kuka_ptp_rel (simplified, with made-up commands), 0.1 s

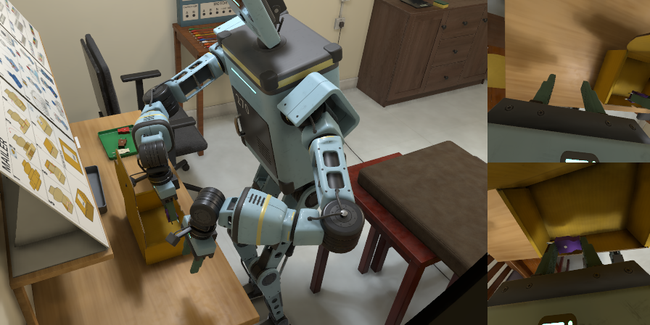R joints 82 -6 -79 71 74 -90 74, 415 128 923, -14 13 -98, 1 -99 -13, 44. L joints 63 70 -57 116 -106 77 -137, 429 345 943, 18 -14 -97, 1 -99 14, 50. Torso joints 489. Base. Camera 685 1110 1883, -37 -71 -61, -90 43 5

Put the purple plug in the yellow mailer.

R: PTP_REL {A1 -1.34, A2 -0.33, A3 -0.92, A4 -1.95, A5 -0.81, A6 1.67, A7 -1.41}
R: GRIP(34.3)
L: PTP_REL {A1 -0.07, A2 -0.08, A3 -0.08, A4 -0.05, A5 -0.07, A6 -0.01, A7 0.03}
